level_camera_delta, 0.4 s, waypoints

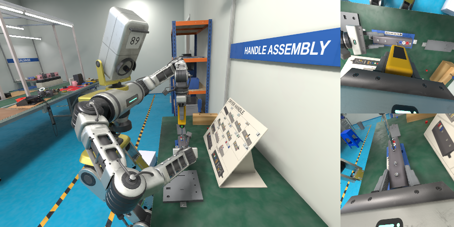R 49 480 715, 0 46 89, 100 0 1, 43. L 50 314 795, 0 100 0, 12 0 99, 42. Base. Camera 524, -2 35 94, 100 4 0

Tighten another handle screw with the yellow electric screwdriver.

R500505499498500500492 L501510501500500500490 B500500500
